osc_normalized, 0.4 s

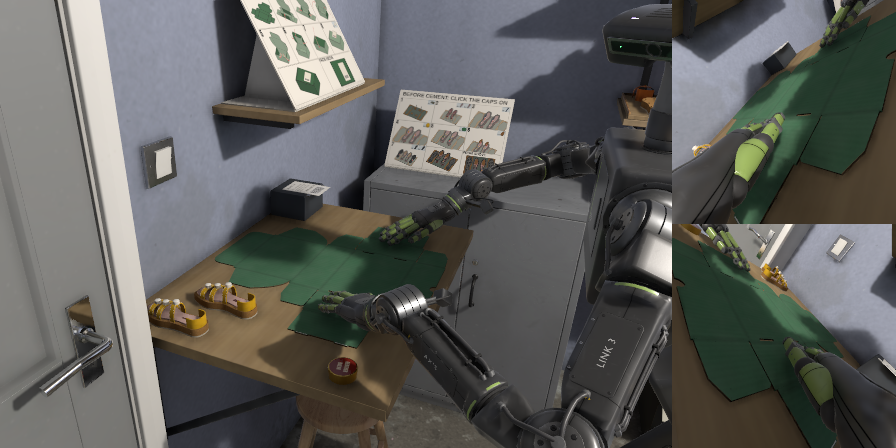R 464 -204 902, 18 17 -97, 77 59 25, 28, tips 55 104 75, 26 140 102, 4 153 102, -18 145 97, -39 121 88. L 480 199 902, 19 -18 -96, -72 64 -26, 28, tips 55 -104 74, 27 -141 100, 4 -153 102, -17 -145 97, -39 -120 88. Base. Camera 217 996 1515, 34 -85 -41, -93 -38 1

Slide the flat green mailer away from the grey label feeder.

[-0.113, -0.006, -0.155, 0.010, -0.004, 0.000, 0.41, 0.000, 0.000, 0.000, 0.005, 0.008, -0.007, 0.000, 0.000, 0.000, 0.000, 0.000, 0.000, 0.000, 0.000, 0.000, -0.119, -0.004, -0.158, -0.005, -0.005, 0.000, 0.42, 0.000, 0.000, 0.000, 0.000, 0.000, 0.000, 0.000, 0.000, 0.000, 0.000, 0.000, 0.000, 0.000, 0.000, 0.000, 0.000, 0.000, 0.000]
